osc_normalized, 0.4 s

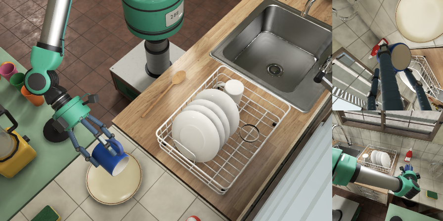R 575 -810 215, 84 -2 -55, -55 -7 -83, 88. Camera 965 -937 1075, -36 36 -86, 75 66 -3

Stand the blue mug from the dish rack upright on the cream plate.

[-0.053, -0.101, -0.488, 0.304, -0.060, -0.154, 0.05]
